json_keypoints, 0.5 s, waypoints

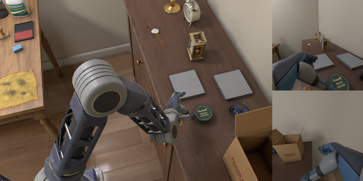R 564 -127 271, 30 68 -67, 88 -47 -9, 81, tips 13 -10 103, 18 89 104, 3 90 105, -11 90 102. L 670 339 111, 73 11 -67, 9 -99 -7, 81, tips 13 10 103, 18 -89 104, 3 -89 105, -11 -90 102. Camera 410 -114 987, 8 54 -84, 97 -24 -6
{"right": {"points": [528.0, -208.4, 351.2, 519.6, -102.8, 275.7, 607.7, -150.4, 266.4], "thumb": [12.5, -10.3, 103.3], "index": [17.8, 89.0, 104.3], "middle": [3.3, 89.6, 105.3], "ring": [-10.6, 89.9, 102.2]}, "left": {"points": [581.9, 325.2, 191.3, 674.2, 288.8, 107.2, 665.6, 388.7, 114.6], "thumb": [12.6, 10.3, 103.3], "index": [17.7, -89.0, 104.3], "middle": [3.3, -89.5, 105.3], "ring": [-10.6, -90.1, 102.1]}}

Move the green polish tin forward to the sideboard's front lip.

{"right": {"points": [528.0, -208.5, 351.2, 519.6, -102.9, 275.6, 607.8, -150.4, 266.4]}, "left": {"points": [590.7, 303.5, 167.0, 682.1, 268.6, 81.1, 674.4, 368.4, 91.4]}}
